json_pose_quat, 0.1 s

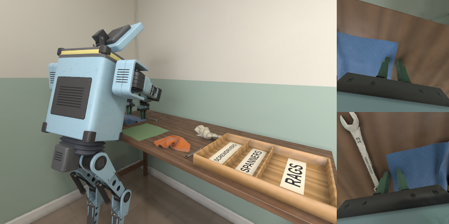R 562 24 853, -1 1 -100, -96 29 1, 22. L 634 232 853, -2 0 -100, 95 -30 -2, 21. Base. Camera -688 -756 1246, 90 38 -22, 40 -92 2
{"right": {"position": [0.562, 0.024, 0.853], "rotation": [0.002, 0.594, -0.804, -0.005], "gripper": 0.022}, "left": {"position": [0.634, 0.232, 0.853], "rotation": [0.008, -0.807, -0.590, 0.007], "gripper": 0.021}, "base": [0.000, 0.000, 0.000]}

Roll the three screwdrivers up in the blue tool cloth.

{"right": {"position": [0.562, 0.023, 0.851], "rotation": [0.002, 0.591, -0.807, -0.001], "gripper": 0.014}, "left": {"position": [0.634, 0.233, 0.851], "gripper": 0.014}}
